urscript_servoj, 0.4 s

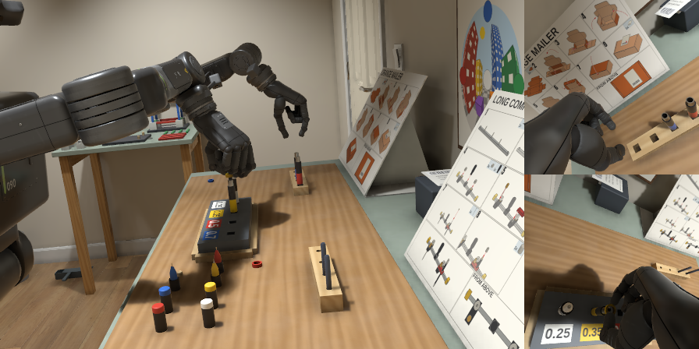R joints 107 11 -89 92 75 -96 106, 494 33 115, -15 15 -98, 89 -41 -20, 5, tips 18 32 107, 18 59 108, 6 44 69, -10 41 61, -22 40 55. L joints 97 51 -75 74 72 -72 23, 644 355 139, 0 0 -100, -100 0 0, 13, tips 15 -27 125, 15 -67 125, 6 -43 74, -10 -40 66, -21 -39 60. Torso joints 230. Base. Camera 581 -996 371, -2 97 -24, 100 0 -10
servoj([1.8611, 0.1852, -1.5504, 1.6023, 1.3151, -1.6837, 1.8538]) # right
rq_move(243) # right
set_thumb([0.018, 0.032, 0.107]) # right
set_index([0.018, 0.059, 0.108]) # right
set_middle([0.006, 0.044, 0.069]) # right
set_ring([-0.010, 0.041, 0.061]) # right
set_little([-0.022, 0.040, 0.055]) # right
servoj([1.6898, 0.8840, -1.3022, 1.2916, 1.2557, -1.2503, 0.4020]) # left
rq_move(220) # left
set_thumb([0.015, -0.027, 0.125]) # left
set_index([0.015, -0.067, 0.125]) # left
set_middle([0.006, -0.043, 0.074]) # left
set_ring([-0.010, -0.040, 0.066]) # left
set_little([-0.021, -0.039, 0.060]) # left
set_torso([0.230])
set_base([0.000, 0.000, 0.0000])

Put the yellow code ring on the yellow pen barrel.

servoj([1.8419, 0.1861, -1.5615, 1.6106, 1.2972, -1.6722, 1.8638]) # right
rq_move(249) # right
set_thumb([0.017, 0.032, 0.105]) # right
set_index([0.018, 0.057, 0.107]) # right
set_little([-0.021, 0.040, 0.055]) # right
rq_move(221) # left
set_middle([0.007, -0.044, 0.073]) # left
set_little([-0.021, -0.039, 0.059]) # left
set_base([0.000, 0.000, 0.0001])
